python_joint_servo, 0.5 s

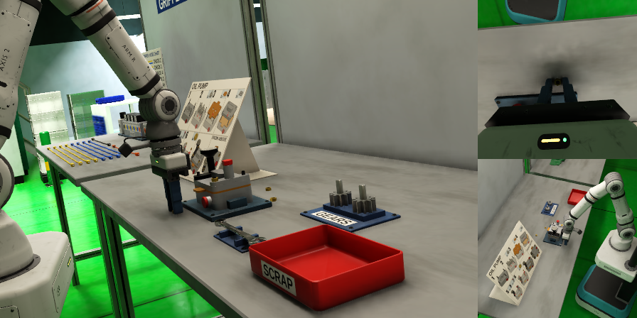R joints -32 20 128 1 31 16, 397 214 14, 0 1 -100, -27 96 1, 21. Torso joints 442. Camera 355 -971 301, 16 97 -17, 97 -18 -13
arm.servo_j([-0.562, 0.352, 2.243, 0.014, 0.545, 0.278])
arm.gripper.move(0.021)
torso.move(0.442)

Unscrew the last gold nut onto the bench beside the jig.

arm.servo_j([-0.407, 0.248, 2.147, 0.004, 0.749, 0.140])
arm.gripper.move(0.017)
